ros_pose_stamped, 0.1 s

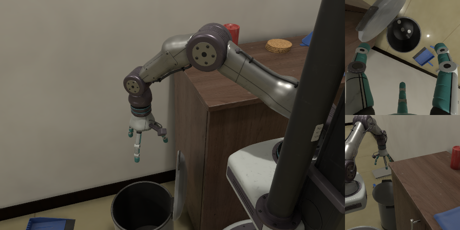R 336 356 688, 1 1 -100, 0 100 1, 119, tips 0 -69 123, 60 34 123, -59 34 123. Camera -349 445 1297, 78 -21 -59, -27 -96 -2
pose: {position: {x: 0.3360, y: 0.3557, z: 0.6877}, orientation: {x: -0.001, y: 1.000, z: 0.004, w: 0.004}}
gripper: {position: 0.1193}
thumb: {thumb_x: 0.0000, thumb_y: -0.0692, thumb_z: 0.1230}
index: {index_x: 0.0596, index_y: 0.0344, index_z: 0.1232}
middle: {middle_x: -0.0588, middle_y: 0.0339, middle_z: 0.1233}

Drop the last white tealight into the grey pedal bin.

finished: true
